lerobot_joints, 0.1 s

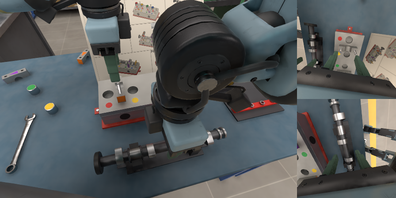R joints 143 16 -94 122 -71 81 -9, 340 -13 944, 0 0 -100, -93 -37 0, 54. L joints 139 32 -85 104 108 -101 0, 469 126 1013, 0 1 -100, 96 28 0, 52. Torso joints 336. Base. Head 8 51. Camera 212 10 1231, 62 8 -78, 13 -99 0
{"right_j1.pos": 143.5, "right_j2.pos": 16.5, "right_j3.pos": -93.5, "right_j4.pos": 121.8, "right_j5.pos": -71.1, "right_j6.pos": 81.5, "right_j7.pos": -8.6, "right_grip.pos": 49, "left_j1.pos": 139.1, "left_j2.pos": 32.5, "left_j3.pos": -84.8, "left_j4.pos": 104.2, "left_j5.pos": 107.9, "left_j6.pos": -100.5, "left_j7.pos": 0.3, "left_grip.pos": 47, "t1.pos": 336.1, "forward.pos": 0.0, "left.pos": 0.0, "turn_left.pos": 0.0, "pan.pos": 7.7, "tilt.pos": 51.1}

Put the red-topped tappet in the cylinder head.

{"right_j1.pos": 143.4, "right_j2.pos": 16.4, "right_j3.pos": -93.7, "right_j4.pos": 121.8, "right_j5.pos": -71.2, "right_j6.pos": 81.4, "right_j7.pos": -8.5, "right_grip.pos": 49, "left_j1.pos": 138.1, "left_j2.pos": 41.7, "left_j3.pos": -84.7, "left_j4.pos": 112.5, "left_j5.pos": 107.6, "left_j6.pos": -100.7, "left_j7.pos": -1.7, "left_grip.pos": 47, "t1.pos": 337.3, "forward.pos": -0.1, "left.pos": -0.1, "turn_left.pos": 0.0, "pan.pos": 7.7, "tilt.pos": 51.1}
